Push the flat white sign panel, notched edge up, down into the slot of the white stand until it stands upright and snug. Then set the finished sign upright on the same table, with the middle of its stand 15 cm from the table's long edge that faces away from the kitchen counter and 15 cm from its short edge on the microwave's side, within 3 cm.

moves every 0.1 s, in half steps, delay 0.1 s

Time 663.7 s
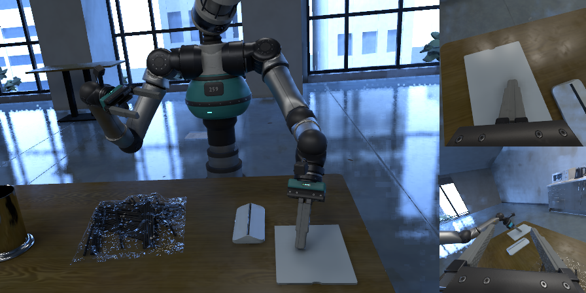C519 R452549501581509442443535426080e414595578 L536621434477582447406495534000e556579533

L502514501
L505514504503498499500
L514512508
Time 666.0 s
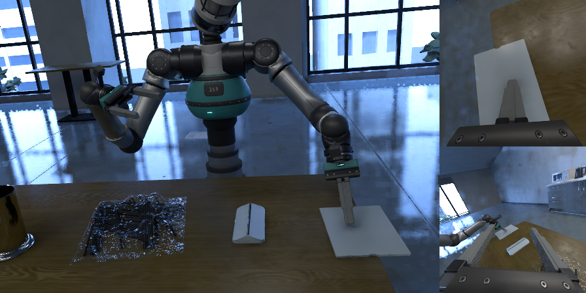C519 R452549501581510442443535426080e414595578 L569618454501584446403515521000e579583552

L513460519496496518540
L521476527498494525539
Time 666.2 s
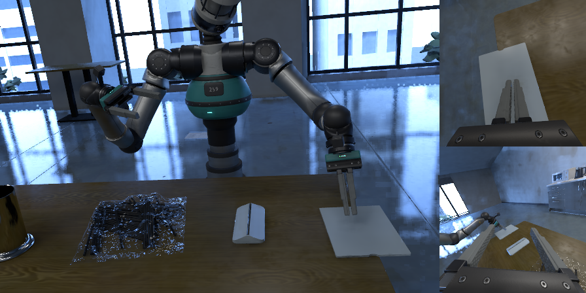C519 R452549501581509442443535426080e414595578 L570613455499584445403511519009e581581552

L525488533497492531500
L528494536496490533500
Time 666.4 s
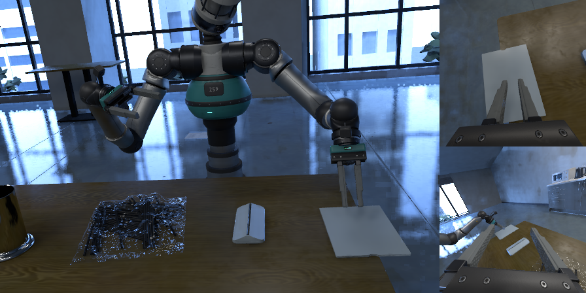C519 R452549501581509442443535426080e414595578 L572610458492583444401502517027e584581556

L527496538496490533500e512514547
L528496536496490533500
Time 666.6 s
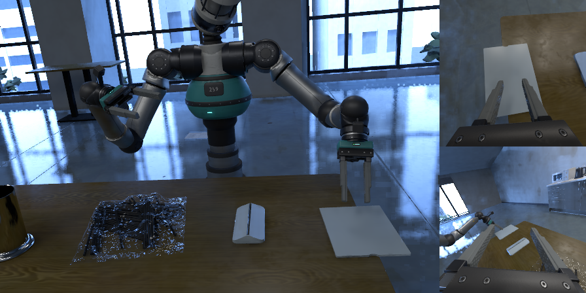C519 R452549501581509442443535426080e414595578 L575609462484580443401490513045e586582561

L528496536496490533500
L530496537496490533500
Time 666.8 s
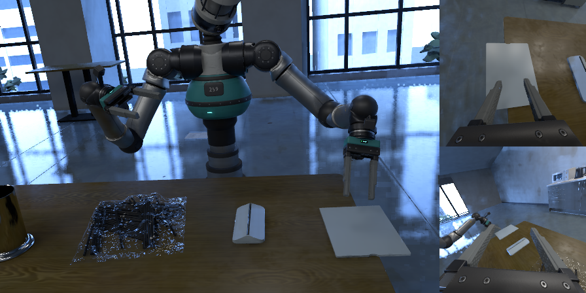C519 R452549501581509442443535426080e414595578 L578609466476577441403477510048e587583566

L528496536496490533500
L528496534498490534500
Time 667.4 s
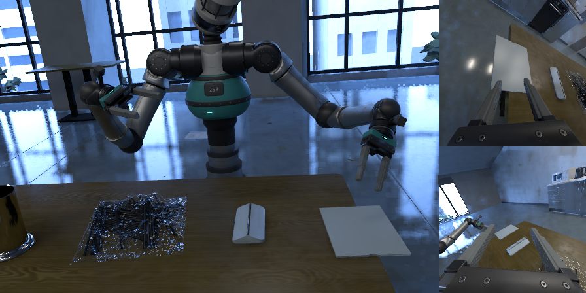C519 R452549501581509442443535426080e414595578 L587607477457562434417445502048e587587578

L530494535496490533500
L528496534496490533500e488512512
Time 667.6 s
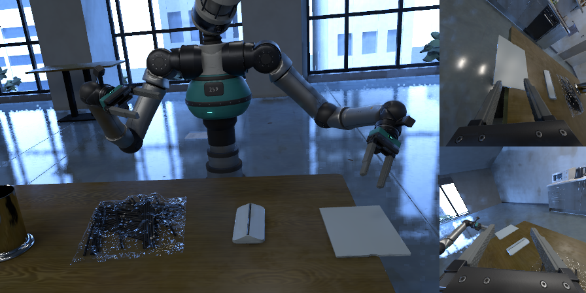C519 R452549501581509442443535426080e414595578 L592606482451553431427432500048e587588580

L527498534496490533500
L523506528496490533500
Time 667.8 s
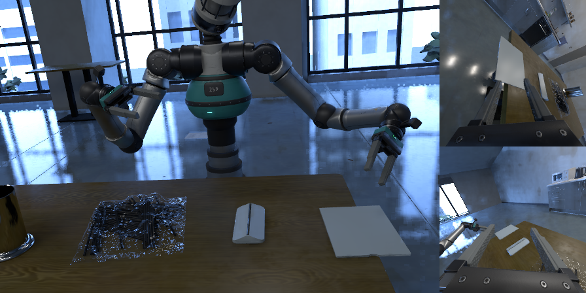C519 R452549501581509442443535426080e414595578 L595605486447545428436423499048e585589582

L517514521496490533500
L509524510496490533500
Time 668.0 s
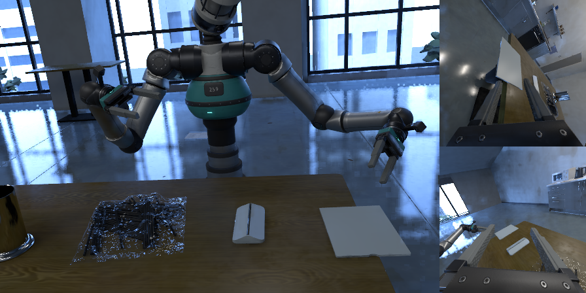C519 R452549501581509442443535426080e414595578 L598606490444537426447415498048e584590583

L502534501494488533500
L498540499494488533500
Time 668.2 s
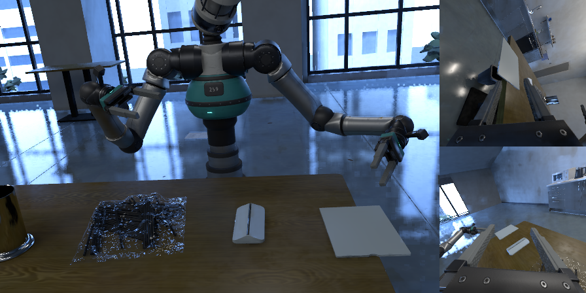C519 R452549501581510442443535426080e414595578 L599608491443531424455410497048e583592583

L499540497497488531500
L499540497497488531500
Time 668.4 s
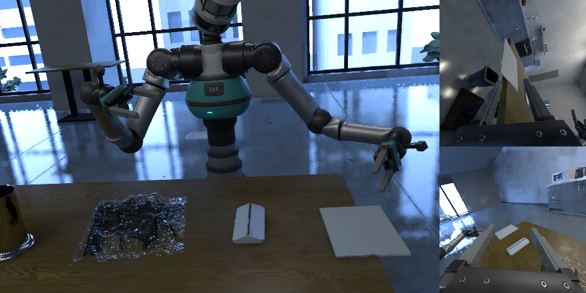C519 R452549501581510442443535426080e414595578 L598613491443519420471404498048e580593582

L498540495495488531500
L494536489496490524500
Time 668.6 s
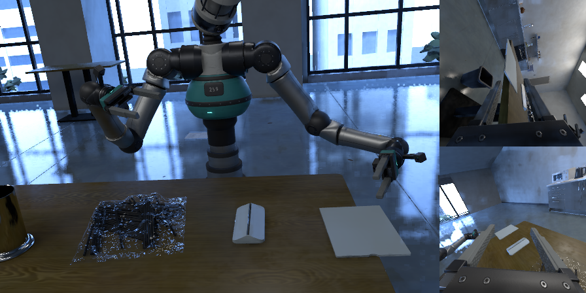C519 R452549501581510442443535426080e414595578 L598617491445511417483402498048e578594580

L490526483498492519500
L490516483499494513500
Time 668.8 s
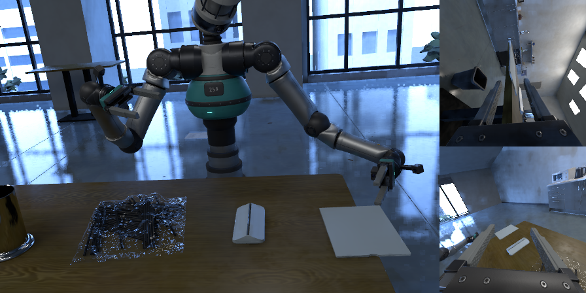C519 R452549501581510442443535426080e414595578 L598621490447506415491400499048e577595577

L491510485499498506500
L494504489
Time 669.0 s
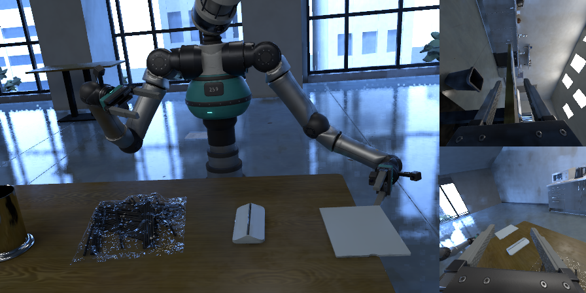C519 R452549501581510442443535426080e414595578 L597623488450501414499400500048e576595575

L498500495500500500500
hold
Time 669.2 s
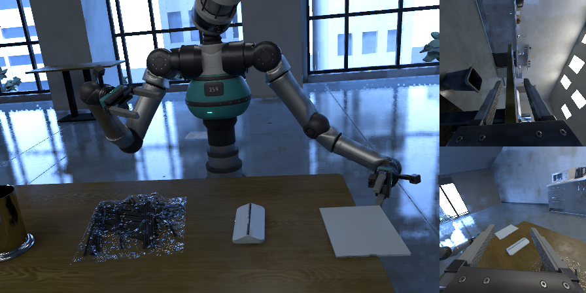C519 R452549501581510442443535426080e414595578 L596624486449500414500400500048e576595573

hold
L501500498
L495500491
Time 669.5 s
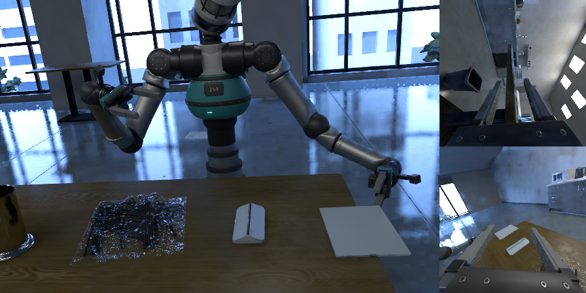C519 R452549501581510442443535426080e414595578 L596624486450500414499400500048e576595573

L490498483500498500500
L483496469
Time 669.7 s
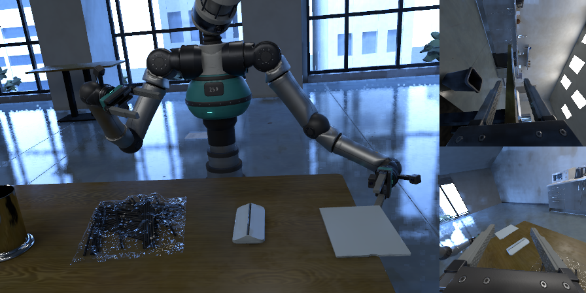C519 R452549501581510442443535426080e414595578 L596624486450500414499400500048e576595573

L477494457500498500500
L472496448
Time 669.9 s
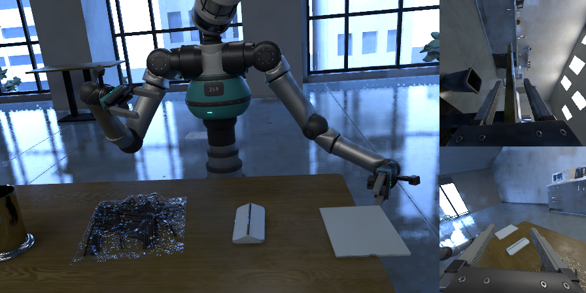C519 R452549501581509442443535426080e414595578 L594623482450500413500400500048e574595572

L470498445502498501500e478502466
L474498451
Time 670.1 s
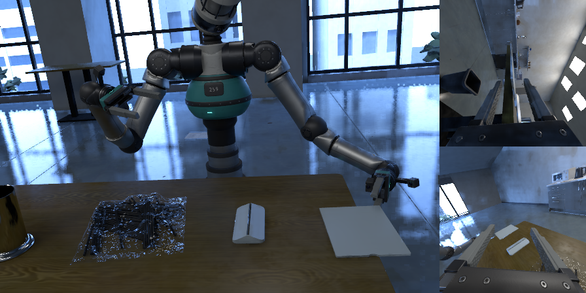C519 R452549501581510442443535426080e414595578 L591623477451500413500400500048e573595569

L479498462500498500460
L487500475500500500460
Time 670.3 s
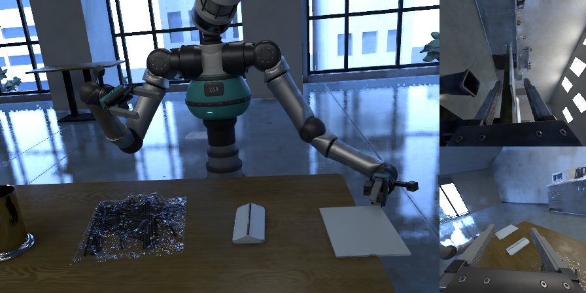C519 R452549501581510442443535426080e414595578 L588622472451500413500400499048e570595565

L492500483500500500460
L497500492500500500462
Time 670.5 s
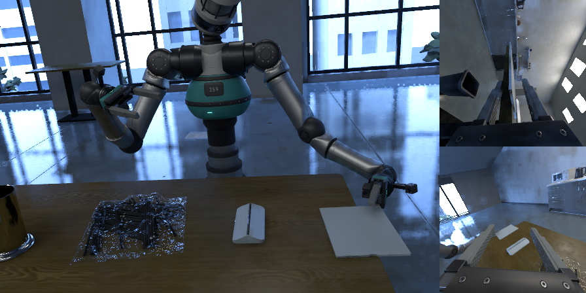C519 R452549501581509442443535426080e414595577 L586622468451500413500400500038e570595563

L498500499
hold
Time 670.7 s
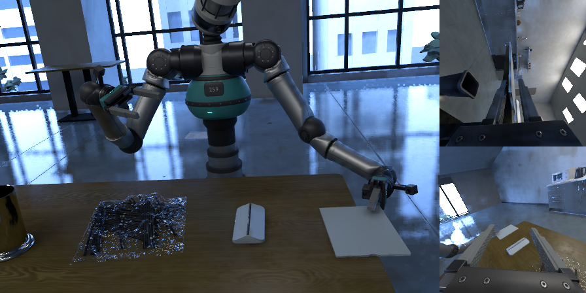C519 R452549501581509442443535426080e414595577 L585622467451500413500400500020e570595562

hold
hold
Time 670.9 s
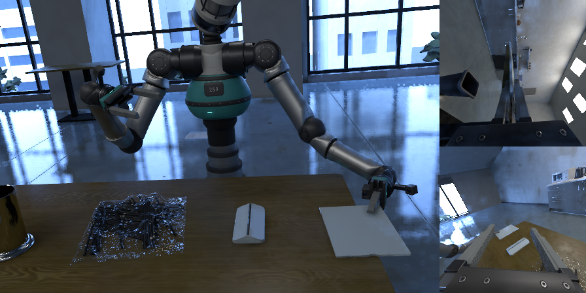C519 R452549501581510442443535426080e414595577 L585622467451500413500400500006e570595562

hold
hold
L500490500
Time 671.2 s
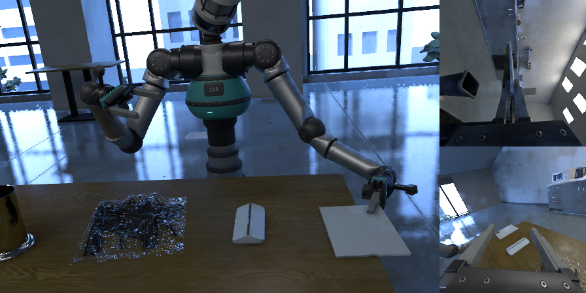C519 R452549501581510442443535426080e414595577 L585622467451500413500400499004e570595562

R500500500500500500468 L500476500
R504500500498498504500 L497458501498500499500
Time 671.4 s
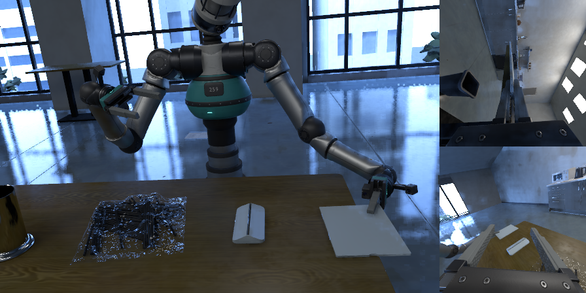C519 R452549501581510442443535426080e414595577 L585622467451501413500400499004e570595563

R512498499495494507500 L497442501496500498500
R521496496493490512500 L494438504491500496500
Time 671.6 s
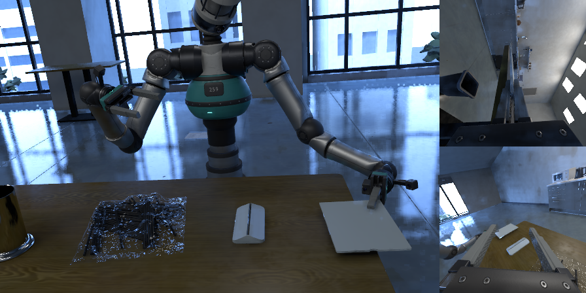C519 R452549501581510443443534425069e414595577 L585617467452501412499400499004e569596565

R529496493490488517500 L490442509485500489500
R537496490487484520500 L485454513479500482500
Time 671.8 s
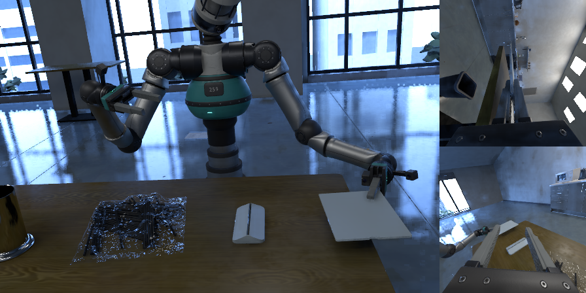C519 R454548500583512445445529422051e413594575 L585611467452500412497400501004e568598568

R542494490485482524500 L482464516477500479500e475512511
R544494489484480526500 L481468518473500477500
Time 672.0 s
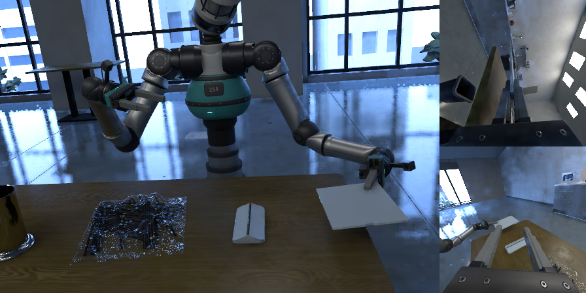C519 R458548499585516450447521418048e412592571 L583605469452497412490401508004e566599570

R544494489484480526500 L479472519472500474500
R543494491484482526500 L479472517474500475500
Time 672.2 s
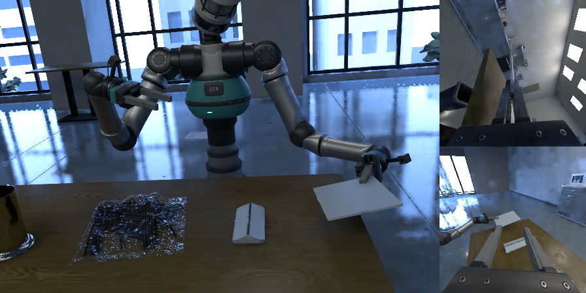C519 R463547498587522455452511413048e411588566 L581602471451493413481403518004e563601571

R542494490484482526500 L479472517474500475500
R542494490483480523500 L479472519472500474500
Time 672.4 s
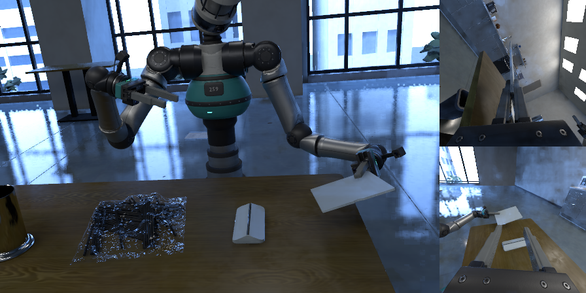C519 R468547497587528460458501409048e411585561 L579599473451490414472408527004e561602573

R542494490485480524500e516468450 L479472519473502477500
R542494488484480526500 L479472519474500475500
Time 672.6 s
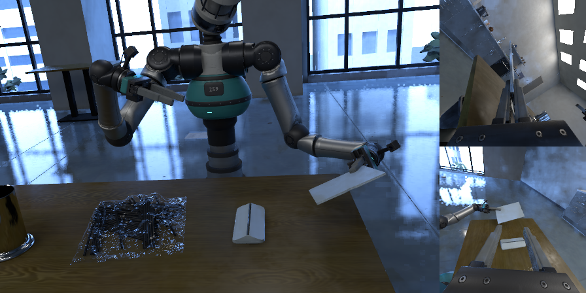C519 R473546496587534465466491406048e412581556 L576596475450486415462415536004e559603574

R542494488484480526500 L479472519474500475500
R542494490484482526500 L477472518474500475500
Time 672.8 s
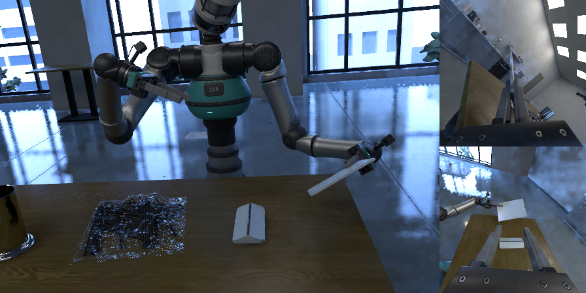C519 R478546494586540469474483405048e414577550 L574593477448483416455423544004e557604575

R540494489482482525500 L479472519472500474500
R540494489483480523500 L479472519472500474500
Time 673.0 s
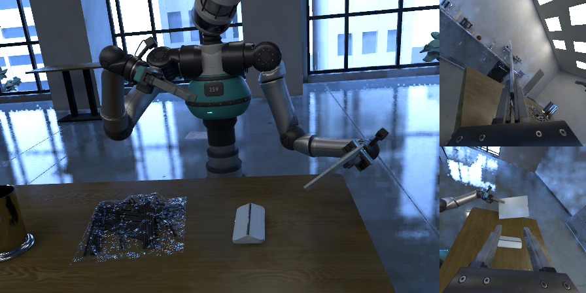C519 R481545494585545472481477405048e415572545 L572591478447480418449430550004e556604576

R540496489485480524500 L479472519474500475500
R541494487484482526500 L479472519474500475500e486502498
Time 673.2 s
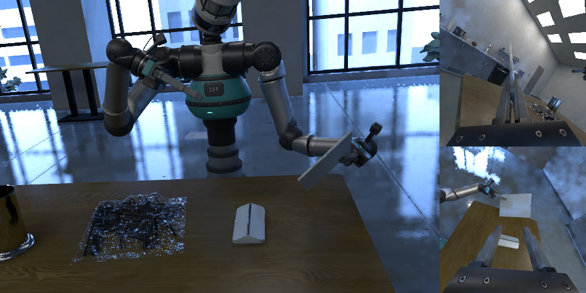C519 R486544492582552475491469405048e418567540 L570588481445478420442441556004e555604577

R541494487484482526500 L478474521474500475500e486502496
R539494487484480526500 L477474518474500475500
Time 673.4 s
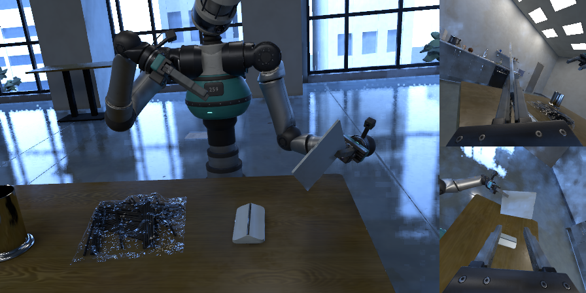C519 R490544491578558478501463407048e421562536 L567585483442476422437453561004e553605577

R538494488482480525500 L479474519474500475500
R540494489482482525500 L478474521474502475500
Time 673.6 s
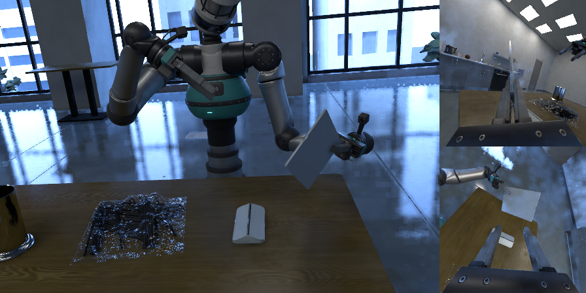C519 R495543489574565480512458410048e425557533 L565582485440474425433466566004e552605577

R539494487484482526500e527444479 L478474521474502475500
R540494485485482524500e528442482 L479474519473500477500
